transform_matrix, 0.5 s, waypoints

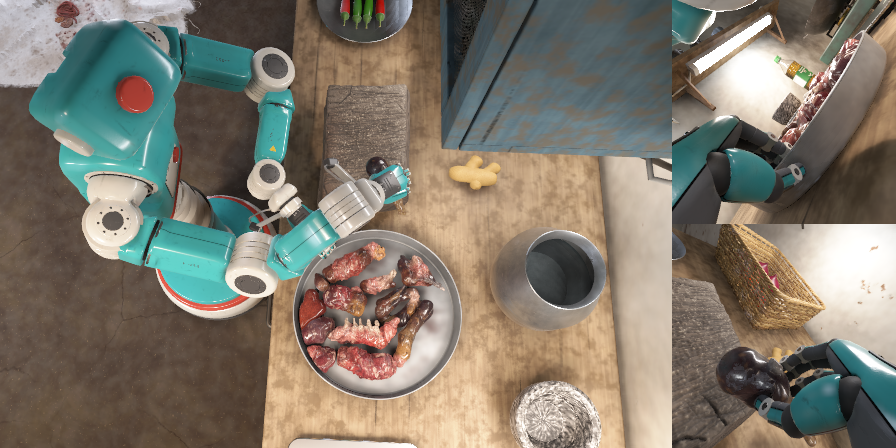R 472 -42 947, -1 31 -95, 85 50 16, 19, tips 11 18 82, 14 47 83, 2 47 82, -9 43 81, -18 42 72. L 369 -141 826, 47 -44 -77, -53 55 -64, 0, tips 10 -26 81, 12 -37 84, 3 -36 83, -7 -39 79, -19 -40 72. Camera 413 -349 1763, -2 27 -96, 100 5 -1
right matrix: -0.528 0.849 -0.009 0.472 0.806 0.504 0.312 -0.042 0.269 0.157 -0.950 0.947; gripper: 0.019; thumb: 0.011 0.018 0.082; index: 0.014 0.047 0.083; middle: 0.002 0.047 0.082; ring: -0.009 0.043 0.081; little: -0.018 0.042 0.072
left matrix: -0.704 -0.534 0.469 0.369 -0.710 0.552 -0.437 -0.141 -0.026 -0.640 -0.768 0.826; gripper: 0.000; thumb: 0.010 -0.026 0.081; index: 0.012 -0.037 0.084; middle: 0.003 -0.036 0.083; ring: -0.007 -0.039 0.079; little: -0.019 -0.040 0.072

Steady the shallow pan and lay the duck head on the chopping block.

right matrix: -0.763 0.625 -0.162 0.442 0.576 0.772 0.269 0.022 0.293 0.112 -0.950 0.933; gripper: 0.004; thumb: 0.011 0.031 0.078; index: 0.013 0.038 0.081; middle: 0.002 0.043 0.081; ring: -0.008 0.042 0.080
left matrix: -0.702 -0.537 0.468 0.369 -0.712 0.548 -0.439 -0.141 -0.020 -0.641 -0.767 0.825; thumb: 0.011 -0.037 0.077; index: 0.013 -0.026 0.080; middle: 0.003 -0.032 0.082; ring: -0.008 -0.037 0.079; little: -0.019 -0.037 0.072
